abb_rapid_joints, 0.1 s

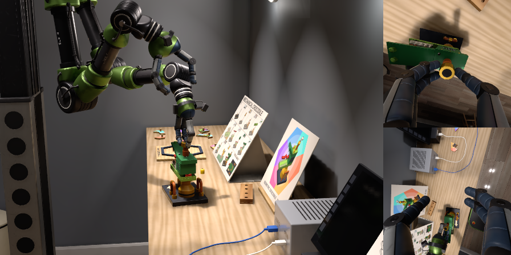R joints 46 2 140 37 -92 133, 423 -465 444, 33 -23 -92, -93 -26 -27, 65, tips 0 -42 145, 12 41 147, -12 41 146. L joints -45 20 78 20 -64 148, 460 -206 208, -1 1 -100, 28 -96 -1, 25, tips 0 22 145, 12 -21 146, -12 -20 146. Torso joints 817. Base. Camera 327 -1887 650, 9 97 -23, 100 -9 -1
T_ROB_R: MoveAbsJ [46.1,1.5,140.0,37.3,-92.3,132.9], vmax, fine, tool0;
T_ROB_R: g_MoveTo 65.4;
T_ROB_R: Set_thumb [0.0,-41.8,145.2];
T_ROB_R: Set_index [11.5,40.9,146.5];
T_ROB_R: Set_middle [-11.5,40.6,146.4];
T_ROB_L: MoveAbsJ [-45.0,20.0,78.4,19.9,-63.9,148.3], vmax, fine, tool0;
T_ROB_L: g_MoveTo 25.0;
T_ROB_L: Set_thumb [0.0,21.8,144.9];
T_ROB_L: Set_index [11.5,-20.9,146.2];
T_ROB_L: Set_middle [-11.5,-19.8,145.7];
Set_torso [817.5];
Set_base [0.0,0.0,0.0];

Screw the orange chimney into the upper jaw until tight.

T_ROB_R: MoveAbsJ [46.0,1.5,140.0,37.3,-92.3,133.0], vmax, fine, tool0;
T_ROB_R: g_MoveTo 65.6;
T_ROB_R: Set_thumb [0.0,-42.1,145.2];
T_ROB_R: Set_index [11.5,41.7,146.5];
T_ROB_R: Set_middle [-11.5,41.1,146.4];
T_ROB_L: MoveAbsJ [-47.3,18.4,80.7,7.1,-59.2,169.1], vmax, fine, tool0;
T_ROB_L: g_MoveTo 22.2;
T_ROB_L: Set_thumb [0.0,18.8,143.8];
T_ROB_L: Set_index [11.5,-20.4,146.0];
T_ROB_L: Set_middle [-11.5,-19.9,145.5];
Set_base [0.0,0.2,0.0];
